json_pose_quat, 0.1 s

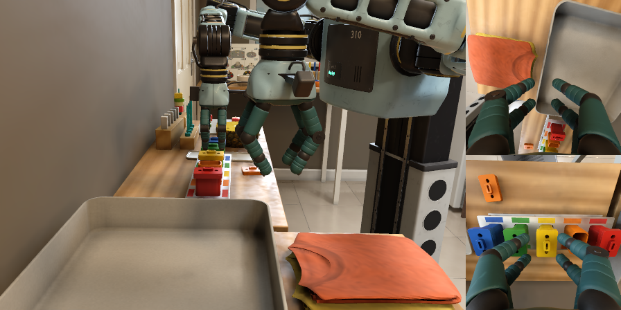R 435 -34 123, 0 1 -100, 32 95 1, 40, tips 19 -28 130, 19 29 131, -19 28 131, -19 -28 131. L 467 363 200, 0 0 -100, 99 -16 0, 25, tips 19 21 131, 19 -21 131, -19 -20 131, -19 21 131. Base. Camera 702 835 367, -32 -90 -29, -94 34 1
{"right": {"position": [0.435, -0.034, 0.123], "rotation": [0.000, 0.163, 0.987, 0.005], "gripper": 0.040, "thumb": [0.019, -0.028, 0.130], "index": [0.019, 0.029, 0.131], "middle": [-0.019, 0.028, 0.131], "ring": [-0.019, -0.028, 0.131]}, "left": {"position": [0.467, 0.363, 0.200], "rotation": [0.001, 0.763, 0.646, -0.001], "gripper": 0.025, "thumb": [0.019, 0.021, 0.131], "index": [0.019, -0.021, 0.131], "middle": [-0.019, -0.020, 0.131], "ring": [-0.019, 0.021, 0.131]}, "base": [0.000, 0.000, 0.000]}

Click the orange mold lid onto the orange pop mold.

{"right": {"position": [0.385, -0.066, 0.125], "rotation": [0.000, 0.150, 0.989, 0.004], "gripper": 0.043, "thumb": [0.019, -0.030, 0.130], "middle": [-0.019, 0.030, 0.131], "ring": [-0.019, -0.030, 0.131]}, "left": {"position": [0.467, 0.362, 0.200], "thumb": [0.019, 0.020, 0.131], "index": [0.019, -0.020, 0.131], "ring": [-0.019, 0.020, 0.130]}}
